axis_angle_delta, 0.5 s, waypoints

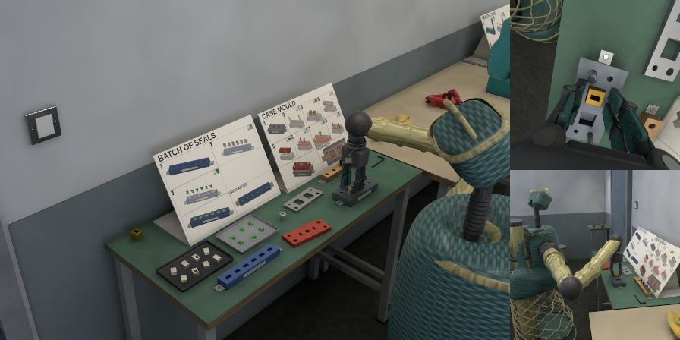R 407 -544 54, 0 0 -100, 91 -41 0, 40. Base. Camera 172 1103 1058, 29 -81 -50, -94 -34 0

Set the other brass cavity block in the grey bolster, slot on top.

position: 0.0 0.0 12.6; rotation: 0.14 0.85 -0.51 0.1
base: 0.0 0.0 0.0
